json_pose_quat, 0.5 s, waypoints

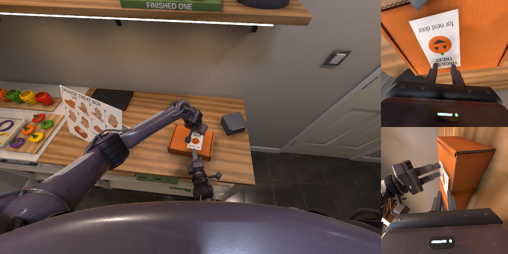R 426 -17 91, 96 16 -24, -24 -4 -97, 13. L 554 -42 88, 27 -14 -95, 47 88 0, 33. Base. Head 0 56. Camera 124 0 772, 56 0 -83, 0 -100 0
{"right": {"position": [0.426, -0.017, 0.091], "rotation": [0.471, -0.602, 0.508, -0.398], "gripper": 0.013}, "left": {"position": [0.554, -0.042, 0.088], "rotation": [0.151, 0.241, 0.958, -0.036], "gripper": 0.033}, "base": [0.000, 0.000, 0.000], "head": [-0.001, 0.976]}

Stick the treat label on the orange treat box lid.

{"right": {"position": [0.397, -0.057, 0.105], "rotation": [0.471, -0.602, 0.508, -0.397], "gripper": 0.040}, "left": {"position": [0.539, -0.039, 0.096], "rotation": [0.150, 0.241, 0.958, -0.038], "gripper": 0.032}, "head": [0.000, 0.976]}
